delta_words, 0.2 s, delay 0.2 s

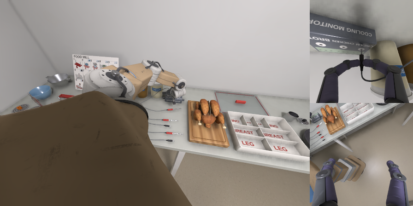R 364 233 -246, 19 85 50, 78 18 -60, 126, tips 0 -74 146, 0 74 147. L 110 576 701, -13 65 75, -98 2 -18, 5, tips 0 11 130, 0 -10 131. Base. Head 67 45. Camera 645, 0 70 71, 100 0 0

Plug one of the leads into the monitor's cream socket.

R right 0 L down 6 close 5t500488492i500517489 B500500500 E499500
